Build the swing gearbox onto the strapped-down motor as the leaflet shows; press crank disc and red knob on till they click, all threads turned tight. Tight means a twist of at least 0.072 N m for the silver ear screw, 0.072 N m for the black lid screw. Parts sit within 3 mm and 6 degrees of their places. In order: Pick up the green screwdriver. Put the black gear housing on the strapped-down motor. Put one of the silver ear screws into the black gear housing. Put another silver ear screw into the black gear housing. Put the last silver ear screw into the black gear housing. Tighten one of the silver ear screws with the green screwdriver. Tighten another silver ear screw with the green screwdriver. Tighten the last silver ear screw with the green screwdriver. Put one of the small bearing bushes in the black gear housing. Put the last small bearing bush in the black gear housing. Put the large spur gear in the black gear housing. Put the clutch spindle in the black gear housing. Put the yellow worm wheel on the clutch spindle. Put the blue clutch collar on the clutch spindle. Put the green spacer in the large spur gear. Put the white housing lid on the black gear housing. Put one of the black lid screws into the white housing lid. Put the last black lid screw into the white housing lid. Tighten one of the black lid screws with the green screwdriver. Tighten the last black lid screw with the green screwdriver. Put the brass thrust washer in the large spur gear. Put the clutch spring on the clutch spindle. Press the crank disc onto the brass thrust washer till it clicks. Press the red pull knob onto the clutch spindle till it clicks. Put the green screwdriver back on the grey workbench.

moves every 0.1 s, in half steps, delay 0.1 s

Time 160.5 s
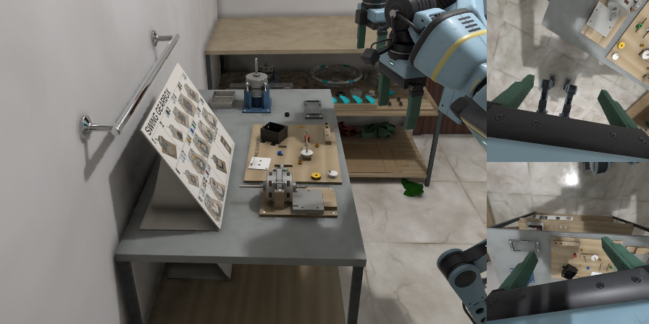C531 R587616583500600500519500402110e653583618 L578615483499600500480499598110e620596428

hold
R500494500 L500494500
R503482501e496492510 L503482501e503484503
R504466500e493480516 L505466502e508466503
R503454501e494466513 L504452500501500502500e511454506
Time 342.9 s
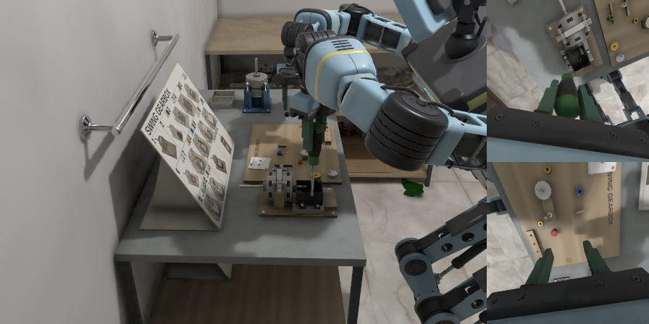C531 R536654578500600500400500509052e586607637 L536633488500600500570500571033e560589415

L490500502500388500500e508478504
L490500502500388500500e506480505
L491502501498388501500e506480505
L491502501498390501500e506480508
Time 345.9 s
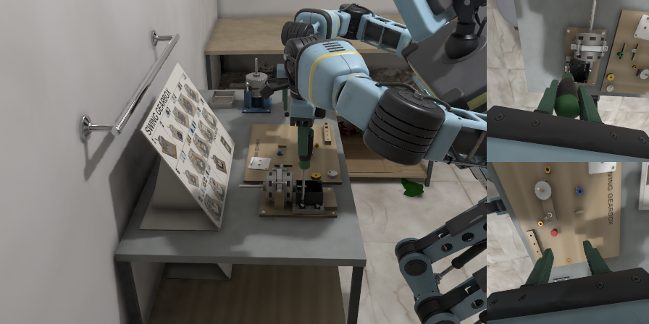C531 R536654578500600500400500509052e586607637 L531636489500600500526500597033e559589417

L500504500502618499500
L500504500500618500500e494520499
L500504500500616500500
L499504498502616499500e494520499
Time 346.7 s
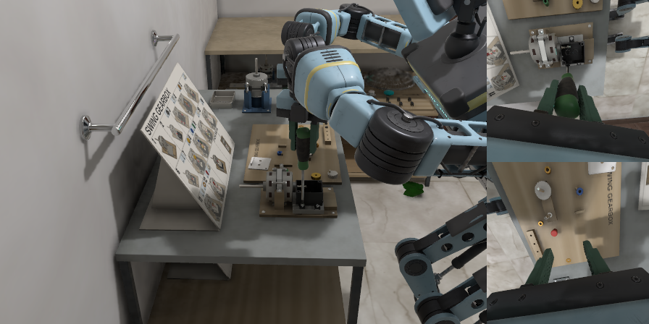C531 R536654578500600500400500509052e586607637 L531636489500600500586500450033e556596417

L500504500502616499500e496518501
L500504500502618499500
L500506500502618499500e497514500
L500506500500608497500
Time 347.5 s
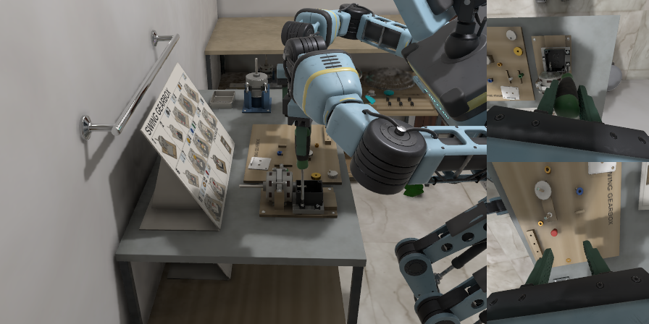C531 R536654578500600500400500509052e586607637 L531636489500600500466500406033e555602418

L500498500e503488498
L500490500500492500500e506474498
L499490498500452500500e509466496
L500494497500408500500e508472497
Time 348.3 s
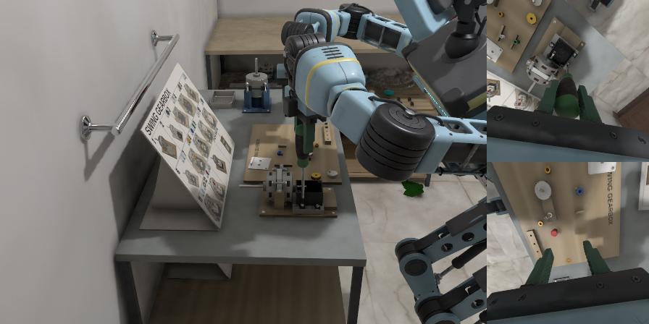C531 R536654578500600500400500509052e586607637 L531635489500600500532500405033e557594417

L500500500500386500500
L500500500498384501500e509476499
L500500500498382501500
L502498499498384501500
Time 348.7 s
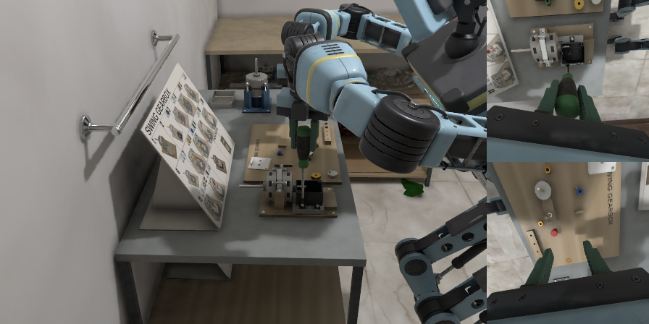C531 R536654578500600500400500509052e586607637 L531635488500600500593500462032e558591417

L502498499500388500500
L500498500500392500500
L500500500498392501500
L501500502498388501500e508476504
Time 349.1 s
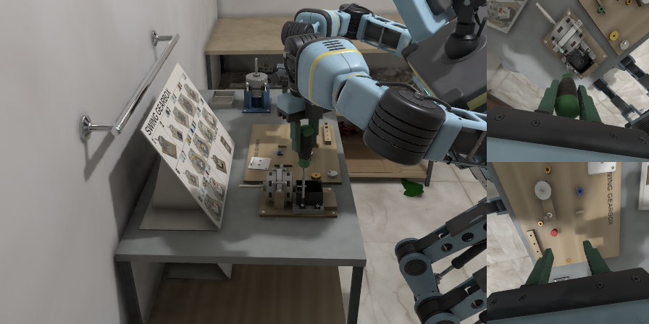C531 R536654578500600500400500509052e586607637 L531635488500600500589500545032e560588417

L501500502498384501500
L500498500500384500500
L500500500500386500500e509476506
L500500500498386501500
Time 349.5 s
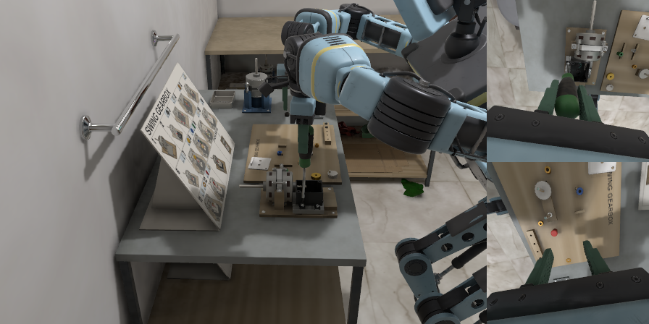C531 R536654578500600500400500509052e586607637 L531635489500600500515500599032e561583417

L500498500498384501500
L501498502498384501500e511472509
L500500500498382501500
L498500501500388503500e514470510
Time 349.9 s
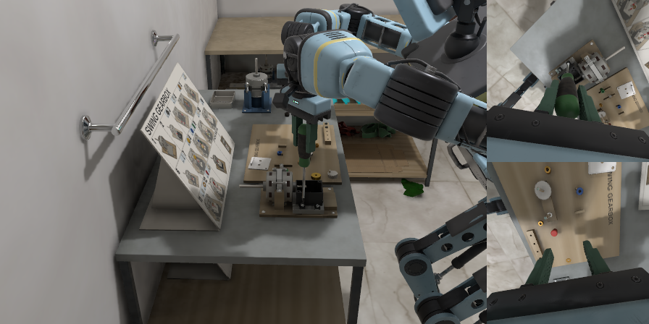C531 R536654578500600500400500509052e586607637 L531635489501600500435501576032e563578418

L500500500501422502500
L500498500500468500500
hold
hold
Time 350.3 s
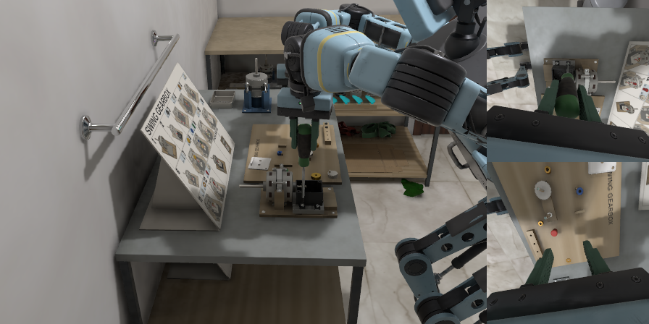C531 R536654578500600500400500509052e586607637 L531635489500600500404500529032e566574419

L500508500
L499514498500508500500e488524494
L499512498500548500500e474556484
L499506498500592500500e476558483
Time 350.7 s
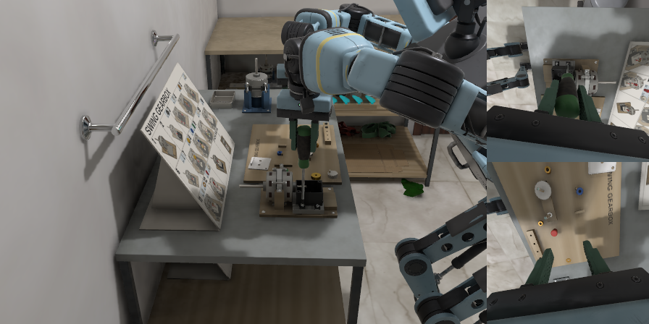C531 R536654578500600500400500509052e586607637 L531636489500600500405500531032e564576419

L499504498502610499500
L500504500502616499500
L500504500500618500500e492522496
L500504500500616500500
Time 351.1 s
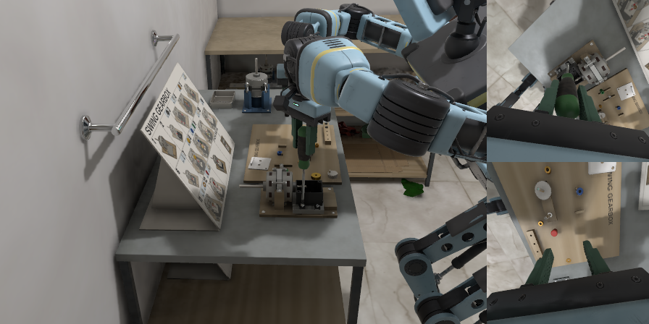C531 R536654578500600500400500509052e586607637 L531636489500600500442500582032e560585417

L500504500502612499500
L499504498502608499500e496512498
L499504498502610499500e500502497
L502504499500614500500
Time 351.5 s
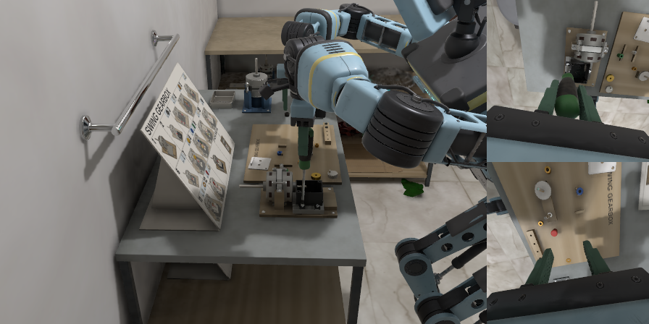C531 R536654578500600500400500509052e586607637 L531636489500600500533500595032e559589416

L502504499500616500500
L499506498500618497500e493522500
L499506498500618497500
L500506500500616500500e494520499
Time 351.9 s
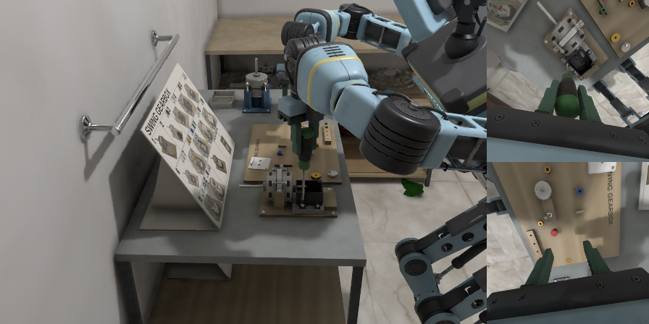C531 R536654578500600500400500509052e586607637 L531636488500600500593500538032e558592416

L502506499500618500500
L499506498499618498500e496514501
L499506498500616497500
L499506498499618498500
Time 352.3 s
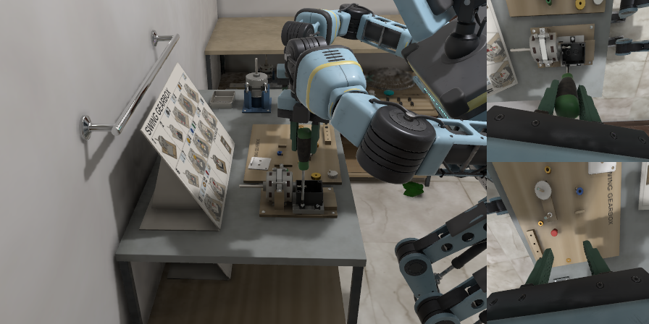C531 R536654578500600500400500509052e586607637 L531636488499600500589501454032e557596416

L499506498499618498500e495516503
L499506498499616498500
L499506498499618498500
L499506498500614500500e497512502
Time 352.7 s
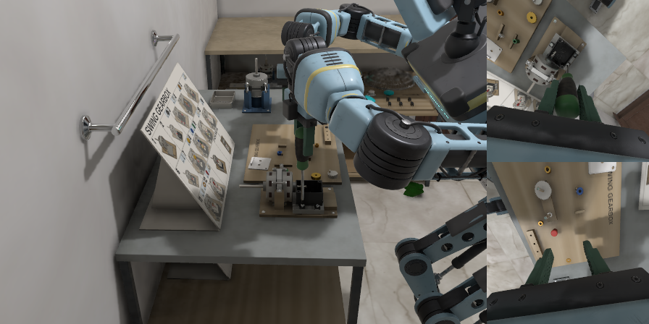C531 R536654578500600500400500509052e586607637 L531636488500600500522500403032e556599417

L499500498500578500500
L499492498e496508505
L499490498497468500500e497502507
L500494500497416500500e501492502
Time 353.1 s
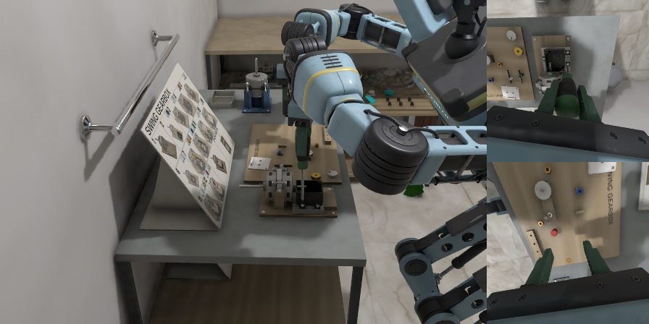C531 R536654578500600500400500509052e586607637 L531636488500600501467500406032e555602417

L501498502498390501500
L502498499500386503500e503488498
L502500499500386500500e507480493
L502500499500386500500
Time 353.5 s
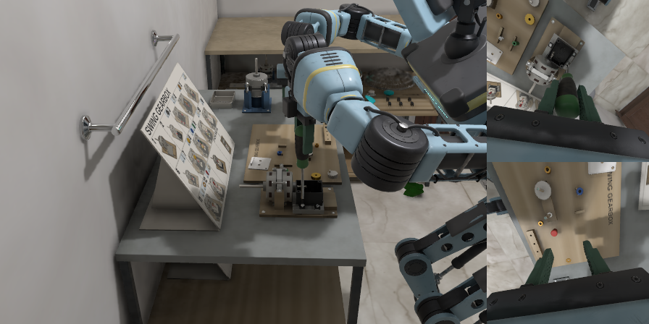C531 R536654578500600500400500509052e586607637 L531635488500600500538500408032e556600417

L500498500498382501500
L501500502498382501500
L501500502500384500500e506480498
L501498502500384500500
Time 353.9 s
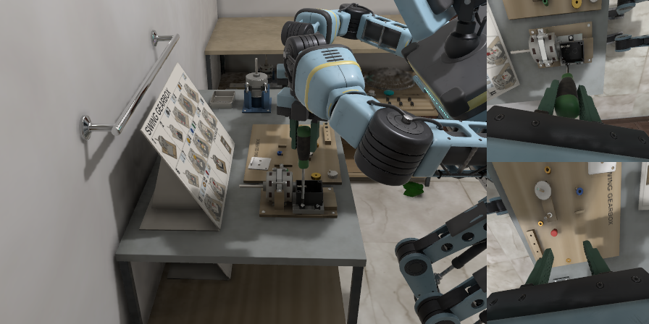C531 R536654578500600500400500509052e586607637 L531635488500600500595500469032e557597417

L500498500498384501500
L501500502498384501500e506482501
L501500502498386501500
L498498501498386501500
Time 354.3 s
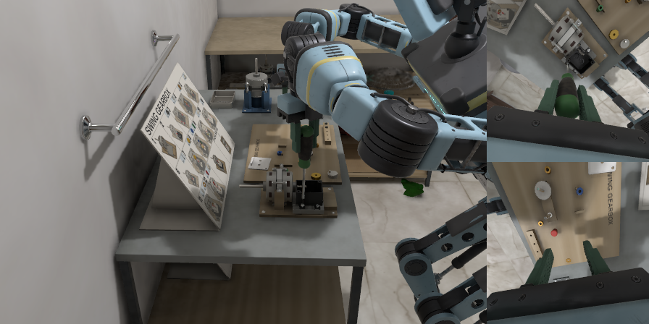C531 R536654578500600500400500509052e586607637 L531635488500600500585500553032e558592417

L498500501500384500500e509476499
L498500501501384502500
L500498500500384503500
L500500500498384501500
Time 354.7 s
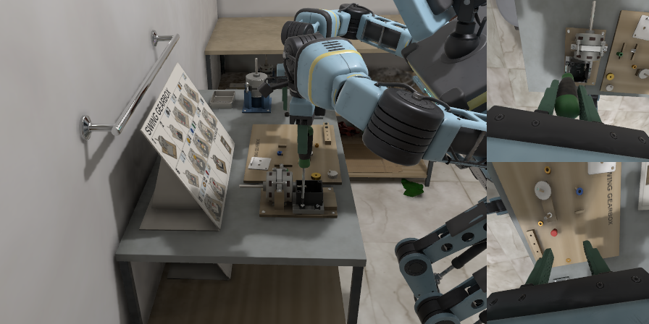C531 R536654578500600500400500509052e586607637 L531635489500600500515500599032e559588417

L498500501500384500500e510476503
L497498500500384500500
L499498498498384501500
L500500500498388501500e510476503
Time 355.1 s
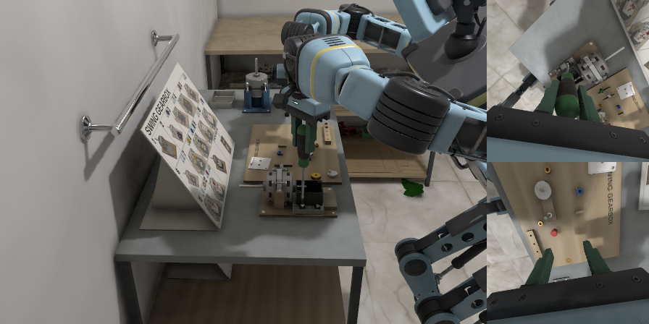C531 R536654578500600500400500509052e586607637 L531635489500600500434500575032e561583417

L500500500500422500500
L500500500500470500500
hold
hold
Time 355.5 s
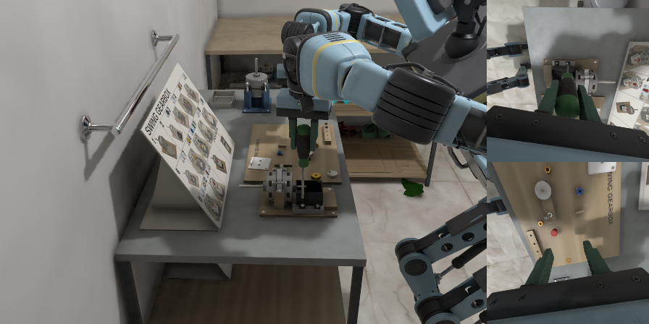C531 R536654578500600500400500509052e586607637 L531635489500600500404500529032e562580418

L500504500500500500500
L500510500500508500500
L502510499500548500500
L500504500500590500500e494518495
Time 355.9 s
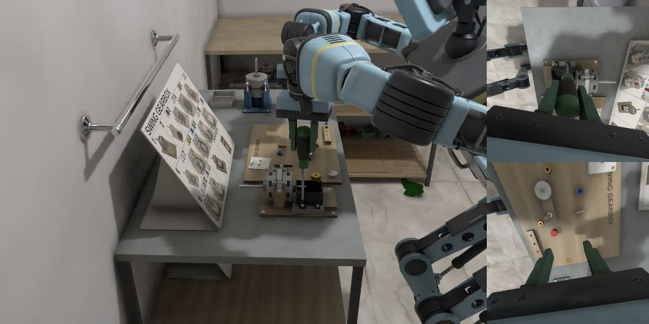C531 R536654578500600500400500509052e586607637 L531637489500600500407500536032e562581418

L500502500500610500500
L500502500500616500500e492522496
L500502500502616499500
L500502500502618499500e492524496
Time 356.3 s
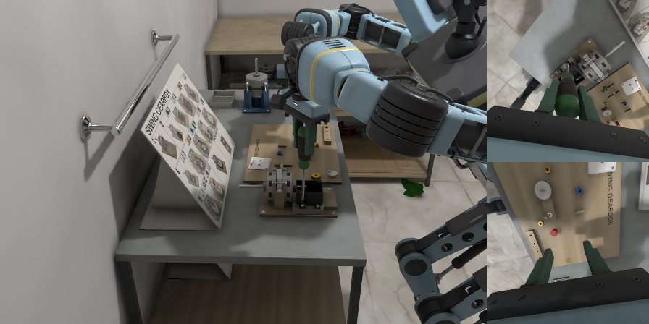C531 R536654578500600500400500509052e586607637 L531637489500600500462500592032e560585417

L500504500502616499500
L502504499502616499500e495518496
L500504497502614499500
L500504497502616499500
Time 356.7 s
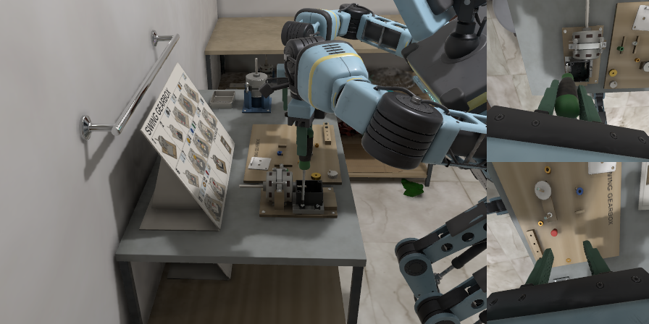C531 R536654578500600500400500509052e586607637 L531637489500600500545500589032e559590416

L499504498500618500500e493522500
L500504500499616498500
L500504500499616498500e493516505
L499504498500618500500
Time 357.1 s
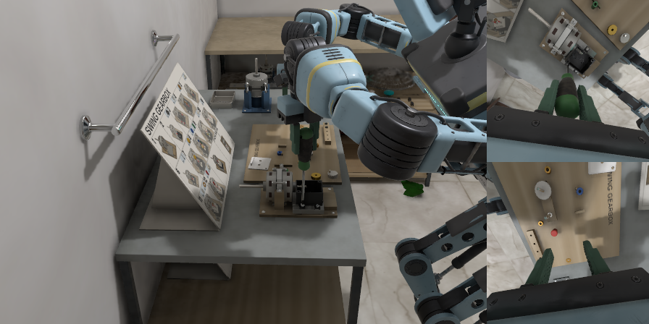C531 R536654578500600500400500509052e586607637 L531637489500600500597500523032e557594416

L500504497500616500500e496516501
L499504498500616500500
L499504498499614498500e495516503
L499504498499616498500
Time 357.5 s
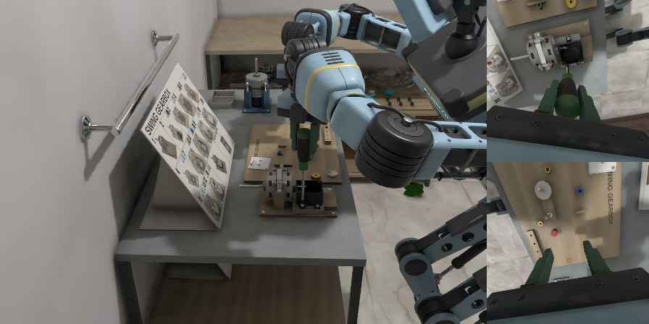C531 R536654578500600500400500509052e586607637 L531637488500600500580501441032e556598416

L499504498500616500500e497510502
L499504498500616500500
L499504498500614500500
L497502500500608500500e496512505
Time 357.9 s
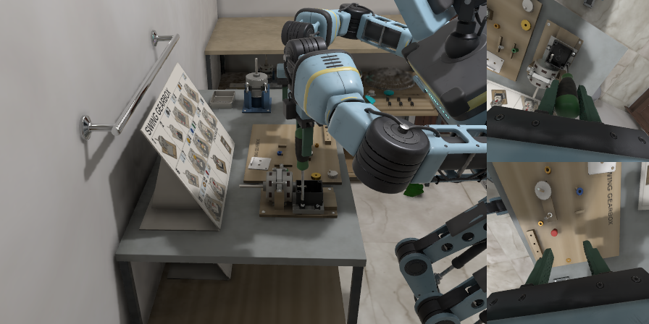C531 R536654578500600500400500509052e586607637 L531637488500600501517501402032e556600417

L497496500499568498500
L499490498498516501500e506474498
L500488497498456501500e509464496
L502492499498410501500e508472497
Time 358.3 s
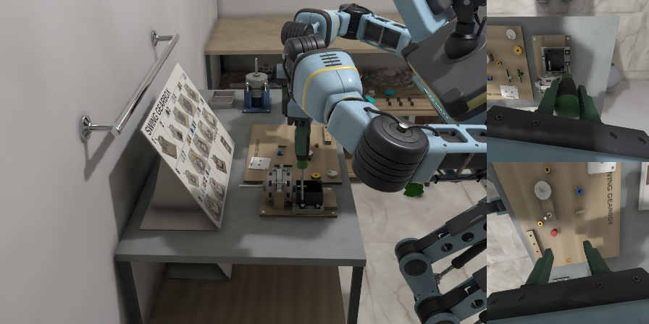C531 R536654578500600500400500509052e586607637 L531635488500600500473500404032e556600417

L500500500500388500500e506478498
L500500500500384500500
L502500499498384501500
L501498502498386501500e506484498
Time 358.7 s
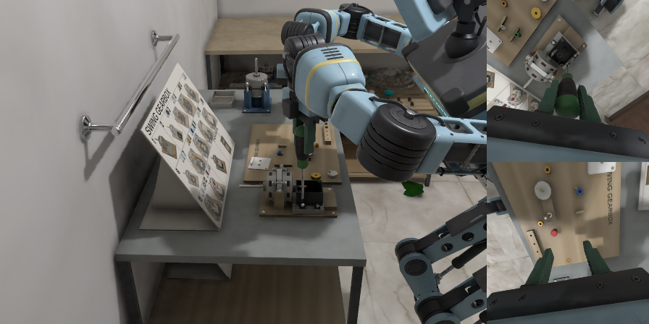C531 R536654578500600500400500509052e586607637 L531635488500600500543500410032e557595416

L501498502498386501500
L501498502498384501500e507478500
L501500502500384503500
L501500502501384502500e507480500
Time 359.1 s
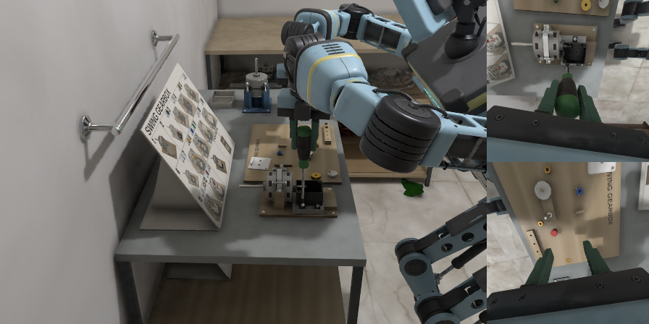C531 R536654578500600500400500509052e586607637 L531635488500600500599500484032e558591416

L500500500500388500500
L500498500500390500500
L501498502500392500500
L500500500500388500500
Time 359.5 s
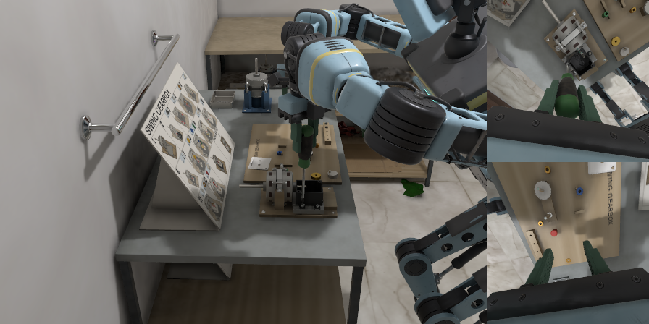C531 R536654578500600500400500509052e586607637 L531635489500600500578500562032e560588417

L498500501498386501500
L498500501498384501500e507476507
L498500501500384500500
L500498500501384502500e511474502
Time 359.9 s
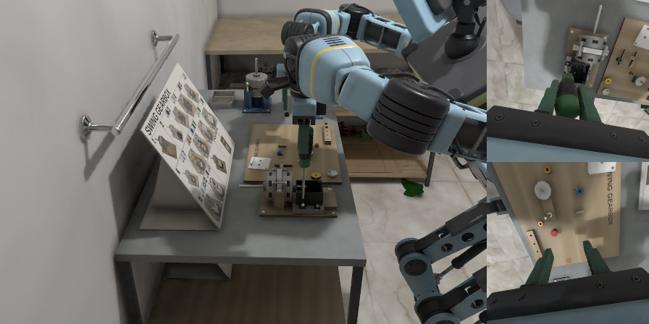C531 R536654578500600500400500509052e586607637 L531635489500600500504500600032e561584417

L500500500500384500500
L500498500498384501500e512472506
L498498501498384501500
L498498501498388501500e513472508
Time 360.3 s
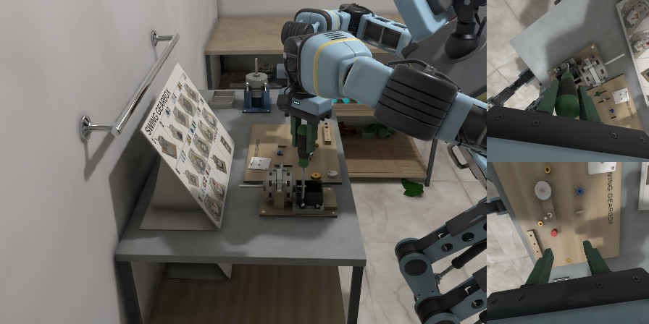C531 R536654578500600500400500509052e586607637 L531635489500600500434500575032e563579418

L499500498500424500500
L499500498501470502500
L502500499
L500498500500500500500
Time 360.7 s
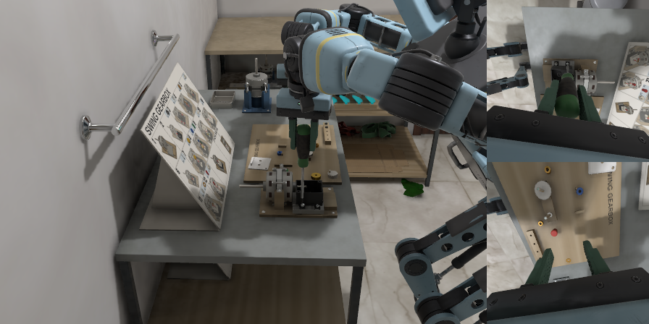C531 R536654578500600500400500509052e586607637 L531635489499600500404500529032e565575419

hold
L500500500
L500506500
L500514500499502498500e490518497
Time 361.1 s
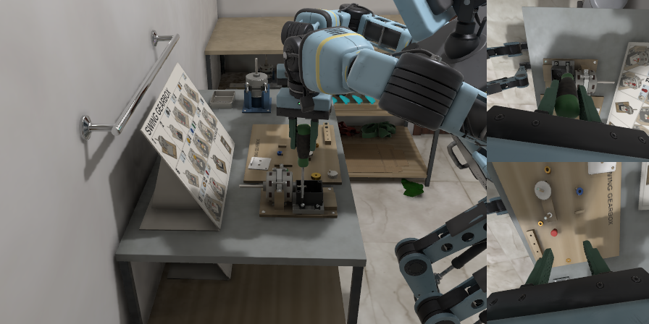C531 R536654578500600500400500509052e586607637 L531635489500600500404500529032e565575419

L500512500500538497500e484534491
L500506500502584499500
L500504500502608499500
L501504502502616499500e489526495
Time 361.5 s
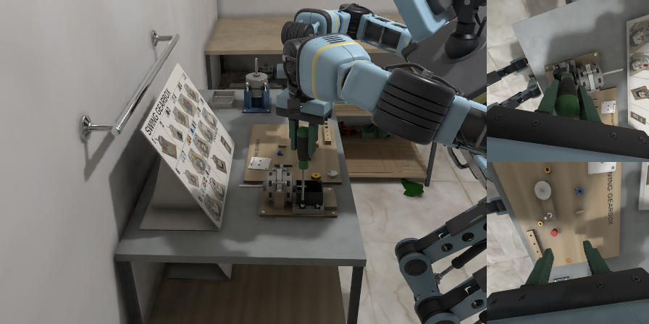C531 R536654578500600500400500509052e586607637 L531637489500600500423500564032e562580418

L500504500502618499500
L502504499502618499500
L502504499502618499500e494520495
L502504499502618499500
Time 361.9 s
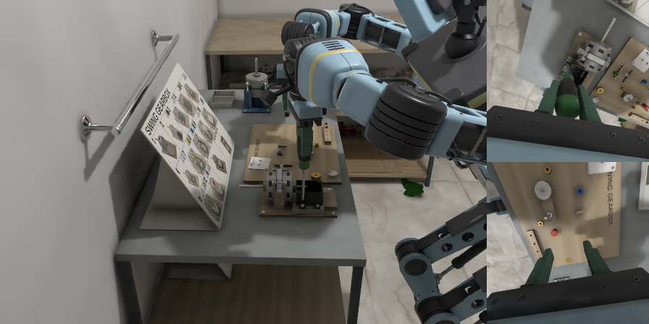C531 R536654578500600500400500509052e586607637 L531637489500600500488500599032e560586417

L500504500502612499500
L500504500500608497500e496512501
L500504500502608499500
L502504499502614499500e498510497
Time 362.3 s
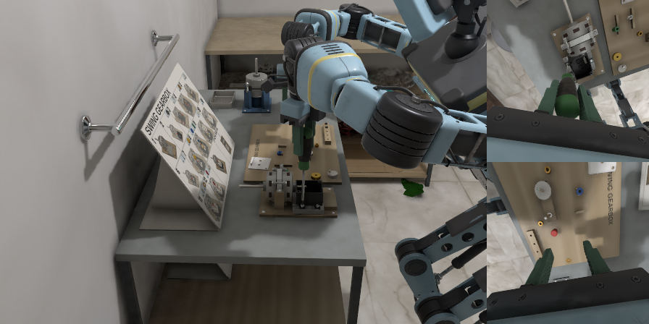C531 R536654578500600500400500509052e586607637 L531637489500600500565500576032e559589417

L502504499502618499500
L502504499502618499500
L500504500500616497500e494520499
L500504500500616497500
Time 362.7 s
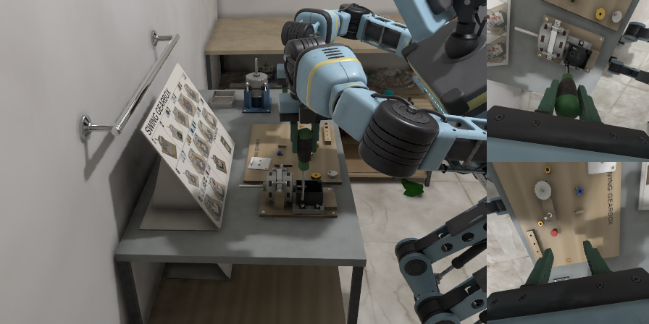C531 R536654578500600500400500509052e586607637 L531637489500600500599500490032e558593416

L502504499500618500500
L502504499502618499500e494520502
L499504498500618497500
L499504498500616497500e495514503
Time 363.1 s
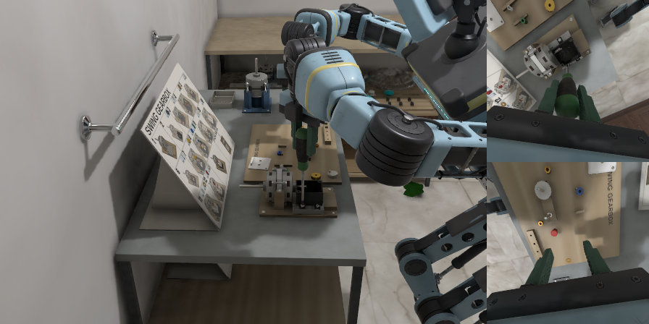C531 R536654578500600500400500509052e586607637 L531637488500600500556500417032e557597416

L499504498502616499500
L499504498500616500500e497512502
L500500500500588500500
L500492500500540500500
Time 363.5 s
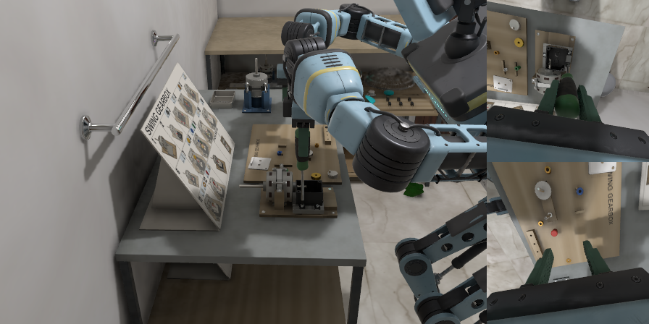C531 R536654578500600500400500509052e586607637 L531637488500600500476500403032e556600417

L500490500500480500500e498502504
L500492500498424501500e500496503
L500498500498394501500e501492502
L500500500498386501500
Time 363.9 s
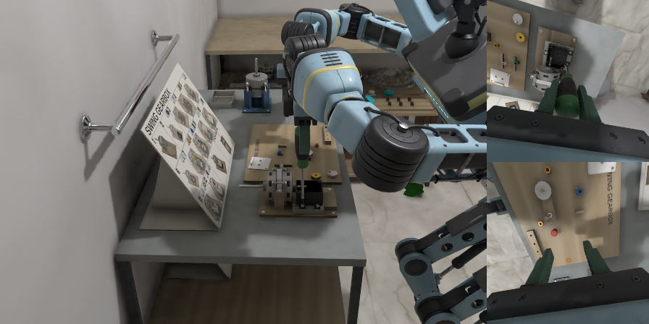C531 R536654578500600500400500509052e586607637 L531635488500600500503500400032e556600417

L502500499500384500500e505484497
L503498500500384500500
L501498502498384501500
L501500502497384500500e504482502
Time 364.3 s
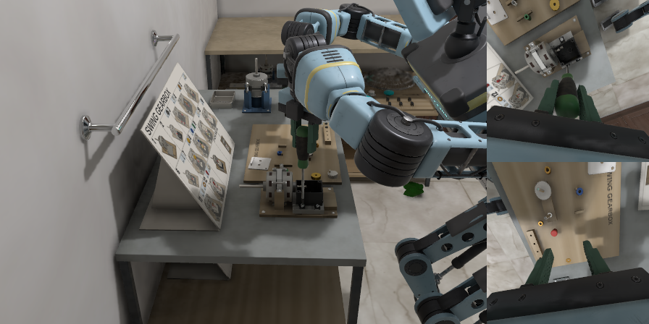C531 R536654578500600500400500509052e586607637 L531636488500600500578500437032e556597417

L500498500498384501500
L500500500498384501500e508478497
L500500500500384500500
L498498501500386500500
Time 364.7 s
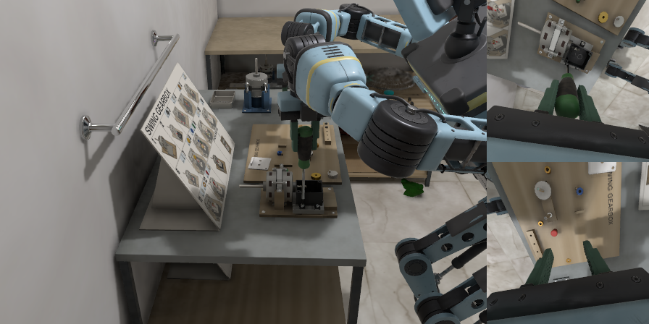C531 R536654578500600500400500509052e586607637 L531636489500600500598500518032e557593417

L498498501498384501500e506482501
L501500502498384501500
L500500500498384501500e508476501
L500500500500386500500
